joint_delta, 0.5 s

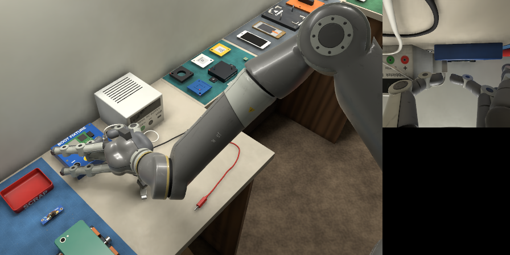R joints 25 59 47 110 43 -72 -112, 808 82 69, 94 -11 -33, 14 99 6, 13, tips 0 -19 157, 30 123 158, 0 17 160, -30 123 158. Torso joints 670. Camera 252 394 754, 43 -52 -74, -77 -64 0

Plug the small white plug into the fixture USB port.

R504490504519508491513513t500491501i500501499m500504500r500502499
